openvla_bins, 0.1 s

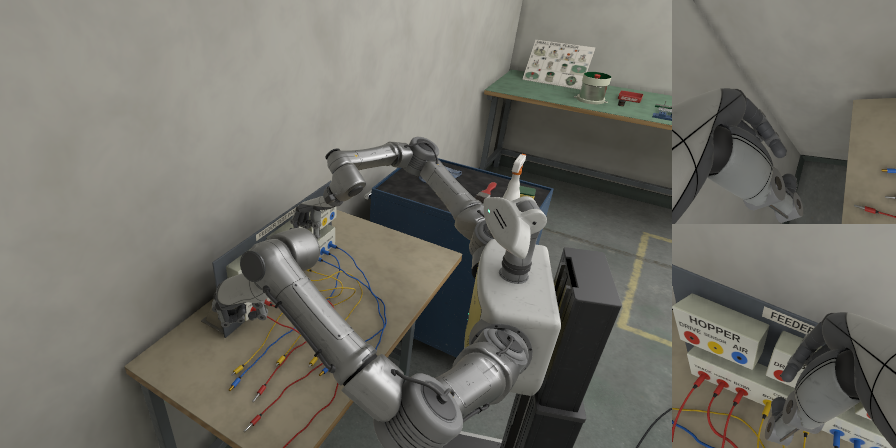R -96 40 1545, -18 94 29, -83 -30 46, 9, tips 17 32 122, 18 69 124, 6 47 80, -10 43 72. L -187 189 1010, -1 73 68, 100 -2 5, 10, tips 17 -32 122, 18 -70 124, 7 -47 80, -11 -43 71. Base. Camera 1171, 1 -84 -54

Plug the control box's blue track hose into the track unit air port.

126 145 125 127 127 130 23 128 128 128 128 128 128 128 128 128 128 128 128 128 128 128 128 128 128 25 128 128 128 128 128 128 128 128 128 128 128 128 128 128 128
